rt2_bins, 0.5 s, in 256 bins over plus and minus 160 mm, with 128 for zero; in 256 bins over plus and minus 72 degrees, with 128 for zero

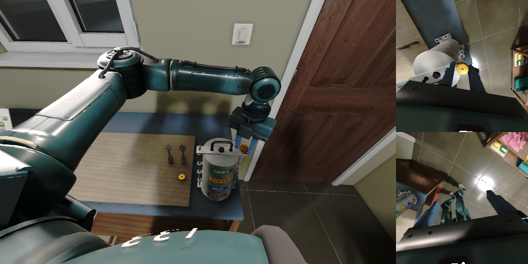R 281 -381 380, 0 1 -100, -48 -88 -1, 110. L 464 28 247, 0 0 -100, -21 -98 0, 31. Base. Head 23 43. Camera 106 32 616, 67 29 -68, 39 -92 0

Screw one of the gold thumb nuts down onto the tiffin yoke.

0 128 128 128 128 128 128 0 128 128 128 128 128 234 183 128 128 128 128 128
